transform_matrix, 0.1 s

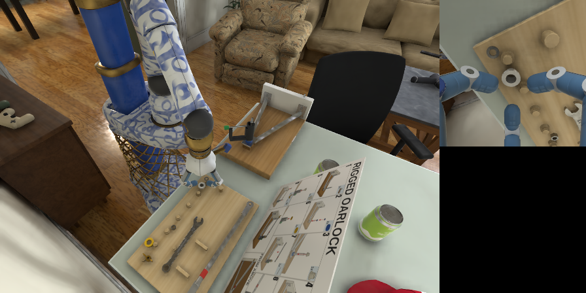R 371 -224 802, -1 1 -100, 50 -87 -1, 34, tips 0 -25 132, 22 12 132, -22 12 132. Base. Camera 606 -550 1407, -32 59 -74, 87 49 2
matrix: 0.866 0.500 -0.006 0.371 0.500 -0.866 0.010 -0.224 0.000 -0.012 -1.000 0.802; gripper: 0.034; thumb: 0.000 -0.025 0.132; index: 0.022 0.012 0.132; middle: -0.022 0.012 0.132
base: 0.000 0.000 0.000

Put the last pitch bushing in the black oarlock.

matrix: 0.883 0.469 -0.006 0.368 0.469 -0.883 0.010 -0.225 0.000 -0.012 -1.000 0.793; thumb: 0.000 -0.025 0.133; index: 0.022 0.013 0.132
